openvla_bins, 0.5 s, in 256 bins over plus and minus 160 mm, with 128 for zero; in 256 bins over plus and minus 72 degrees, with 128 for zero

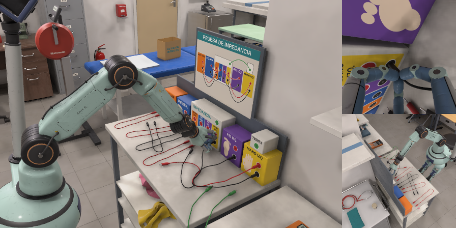R 184 140 1406, 57 40 72, -66 74 11, 4, tips 0 -9 130, 9 4 132, -9 4 132. Camera 1677, 1 -88 -47

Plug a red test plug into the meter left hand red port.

127 127 127 128 128 128 29 128 126 129 130 130 129 126 129 129
